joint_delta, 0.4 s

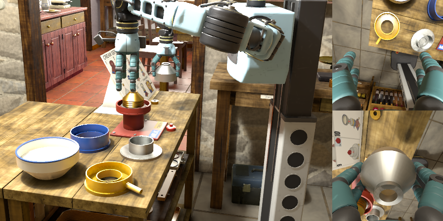R joints 78 97 -85 127 -93 84 27, 343 -386 190, 0 0 -100, -100 -5 0, 85, tips 19 -50 131, 19 52 132, -19 52 132, -19 -50 131. L joints 114 62 -100 107 104 -98 135, 447 272 329, 0 0 -100, 0 -100 0, 112, tips 19 66 131, 19 -66 131, -19 -66 131, -19 66 131. Torso joints 694. Base. Camera 342 1397 631, 0 -94 -33, -100 0 2

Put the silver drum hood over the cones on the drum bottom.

R551232558428533612692485t500525499i500460496m500460497r500541495 L501502501501501499500500
